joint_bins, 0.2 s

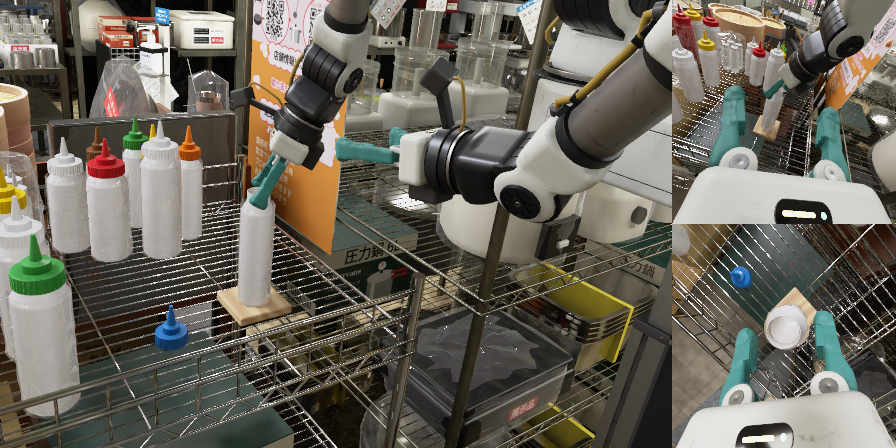R joints 14 53 -34 124 -56 -33 -123, 338 -456 193, 38 -21 -90, -50 -87 0, 56. L joints -1 71 48 118 134 47 -30, 313 -256 315, 18 -98 -12, -98 -18 0, 72. Torso joints 894. Camera 721 236 500, -55 -73 -41, -82 56 9

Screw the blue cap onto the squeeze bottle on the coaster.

128 115 128 130 108 137 142 200 128 128 128 128 128 128 128 255 128
